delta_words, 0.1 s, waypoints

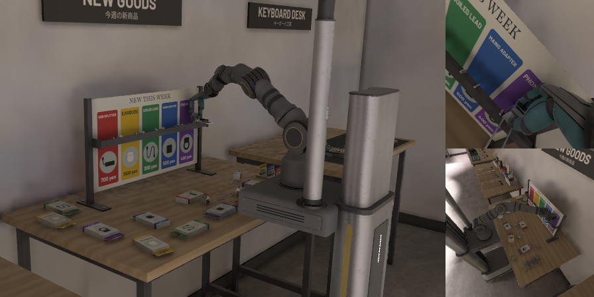R -101 359 2142, -9 99 4, -82 -10 56, 13, tips 13 26 104, 17 51 105, 3 51 105. Base. Camera 622, 1 22 97, 100 -3 0

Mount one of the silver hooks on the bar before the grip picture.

R down 7 tipaway 0 close 13t501513496i500492498m500495498 B500500500
